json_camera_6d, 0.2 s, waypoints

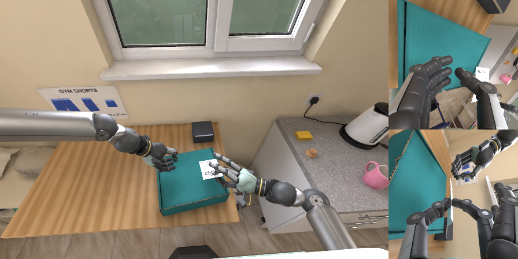R 81 171 610, -91 -16 39, -11 -80 -58, 0, tips 0 -11 142, 23 78 145, 0 4 141, -23 81 144. L -91 132 663, 50 43 75, 75 -64 -13, 4, tips 0 12 145, 23 -10 147, 0 -10 147, -23 -10 146. Base. Camera 769, 0 -66 -75
{"right": {"position": [0.081, 0.171, 0.610], "rotation": [-0.411, 0.571, -0.710, -0.108, -0.804, -0.584], "gripper": 0.000, "thumb": [0.000, -0.011, 0.142], "index": [0.023, 0.078, 0.145], "middle": [0.000, 0.004, 0.141], "ring": [-0.023, 0.081, 0.144]}, "left": {"position": [-0.091, 0.132, 0.663], "rotation": [-0.427, -0.637, 0.642, 0.755, -0.642, -0.135], "gripper": 0.004, "thumb": [0.000, 0.012, 0.145], "index": [0.023, -0.010, 0.147], "middle": [0.000, -0.010, 0.147], "ring": [-0.023, -0.010, 0.146]}, "base": [0.000, 0.000, 0.000]}

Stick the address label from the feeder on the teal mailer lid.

{"right": {"position": [0.059, 0.171, 0.621], "rotation": [-0.371, 0.548, -0.750, -0.065, -0.821, -0.567], "gripper": 0.000, "thumb": [0.000, -0.006, 0.140], "index": [0.023, 0.078, 0.145], "middle": [0.000, -0.003, 0.139], "ring": [-0.023, 0.081, 0.144]}, "left": {"position": [-0.097, 0.131, 0.663], "rotation": [-0.287, -0.707, 0.646, 0.783, -0.562, -0.267], "gripper": 0.005, "thumb": [0.000, 0.012, 0.146], "index": [0.023, -0.010, 0.147], "middle": [0.000, -0.010, 0.147], "ring": [-0.023, -0.010, 0.147]}, "base": [0.000, 0.000, 0.000]}
